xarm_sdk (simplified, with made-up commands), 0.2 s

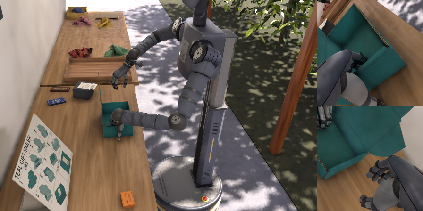R 446 -206 141, 3 -1 -100, 88 47 2, 40, tips 15 19 124, 21 75 125, 4 74 125, -13 75 121, -28 77 109. L 485 114 16, 8 -2 -100, 4 100 -2, 90, tips 15 6 125, 21 -99 125, 5 -99 125, -12 -99 121, -28 -98 106. Base. Camera 565 1479 1062, -18 -83 -53, -98 19 5
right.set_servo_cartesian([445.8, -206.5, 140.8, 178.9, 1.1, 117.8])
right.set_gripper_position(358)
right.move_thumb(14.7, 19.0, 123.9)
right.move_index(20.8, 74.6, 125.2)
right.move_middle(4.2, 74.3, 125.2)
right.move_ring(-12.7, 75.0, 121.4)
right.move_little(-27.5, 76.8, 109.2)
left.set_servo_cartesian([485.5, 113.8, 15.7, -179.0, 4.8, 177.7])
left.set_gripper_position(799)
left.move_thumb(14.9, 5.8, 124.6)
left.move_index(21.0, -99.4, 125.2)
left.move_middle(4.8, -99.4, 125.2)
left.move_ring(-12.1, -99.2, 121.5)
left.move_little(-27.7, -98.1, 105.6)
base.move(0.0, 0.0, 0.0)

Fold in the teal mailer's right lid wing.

right.set_servo_cartesian([458.6, -218.7, 145.9, 179.0, -6.8, 101.3])
right.set_gripper_position(359)
right.move_thumb(14.6, 19.2, 123.9)
right.move_index(20.5, 75.2, 124.5)
right.move_middle(4.3, 74.3, 125.7)
right.move_ring(-12.7, 75.0, 122.0)
left.set_servo_cartesian([482.5, 120.7, -0.2, -182.2, 3.7, 177.4])
left.set_gripper_position(663)
left.move_thumb(14.8, 5.9, 124.0)
left.move_index(21.5, -99.1, 125.8)
left.move_middle(5.7, -88.4, 128.2)
left.move_ring(-12.1, -99.4, 121.4)
left.move_little(-27.9, -99.3, 105.4)
